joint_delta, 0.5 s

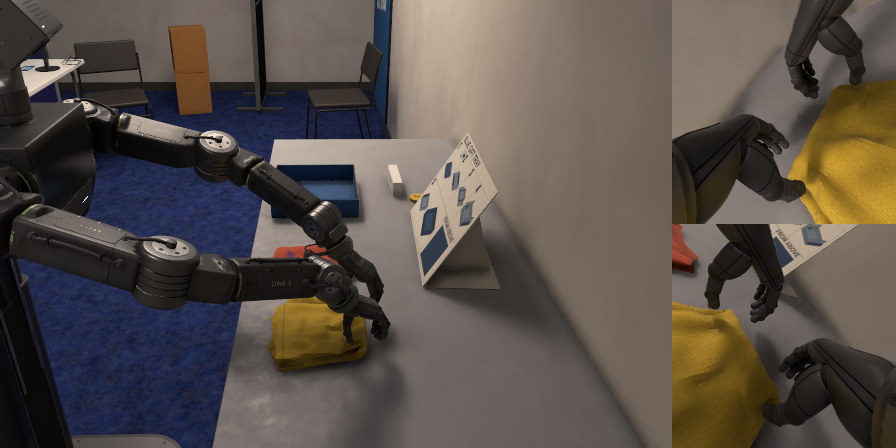R joints 74 15 -97 47 77 -35 14, 697 -86 48, 0 0 -100, 91 42 0, 44, tips 13 11 105, 18 68 105, 3 68 105, -10 68 102, -23 69 92. L joints 77 7 -105 40 83 -33 17, 698 36 47, 0 0 -100, -91 42 0, 45, tips 13 -11 105, 17 -68 105, 3 -68 106, -11 -68 102, -23 -70 92. Torso joints 744. Base. Camera 608 -1049 808, 3 89 -46, 100 -3 1

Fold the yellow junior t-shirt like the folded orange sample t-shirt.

R516514503529493483516501t500500500i500501500m500500500r500500500 L518515501532491485519501t500501500i500500500r500500500 B500500500
